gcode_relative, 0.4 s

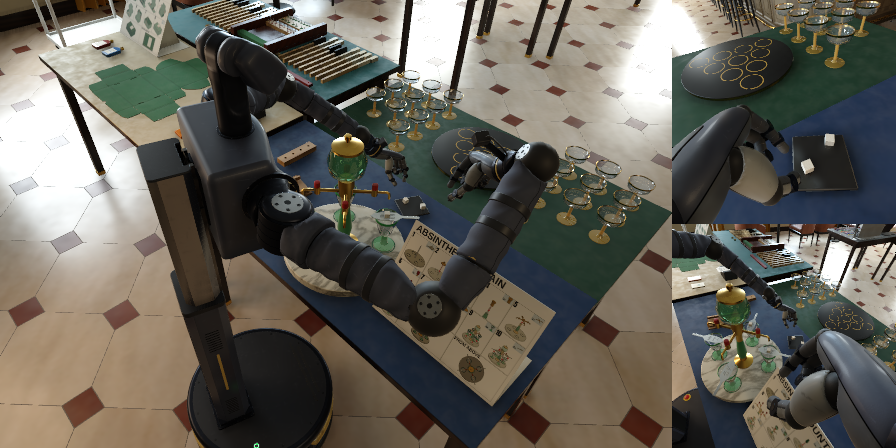R 431 -280 521, -42 27 -87, 54 84 0, 14, tips 15 26 124, 15 68 125, 6 43 74, -9 41 66, -22 39 59. L 656 229 90, 6 -50 -87, -99 -14 0, 13, tips 15 -27 124, 16 -67 125, 6 -43 74, -10 -40 66, -22 -39 59. Base. Camera -147 -889 1193, 32 64 -70, 90 -43 2

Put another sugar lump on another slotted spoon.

T1 G91 G1 X0.0 Y0.0 Z0.0 A0.0 B0.0 C0.0 S13.6
T2 G91 G1 X7.1 Y-12.4 Z-29.0 A-0.1 B0.4 C0.9 S15.6
